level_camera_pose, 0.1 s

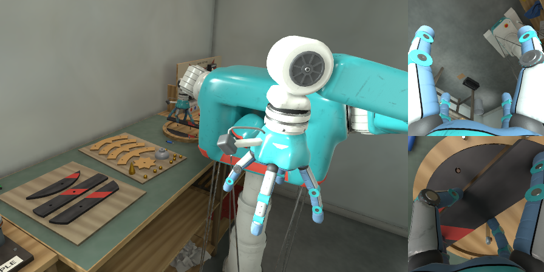R -100 569 1506, -6 99 -11, 50 13 86, 51, tips 0 -32 123, 87 0 116, 0 33 123, -86 0 117. L 124 261 357, 0 100 0, -89 0 46, 126, tips 0 73 123, 73 0 123, 0 -73 123, -73 0 123. Base. Camera 1504, 3 40 92, 100 -7 0
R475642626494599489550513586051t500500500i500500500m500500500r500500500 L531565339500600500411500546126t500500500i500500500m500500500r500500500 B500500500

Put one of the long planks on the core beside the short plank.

R476646627495599489549512586037t500513495i495500503m500479493r504500502
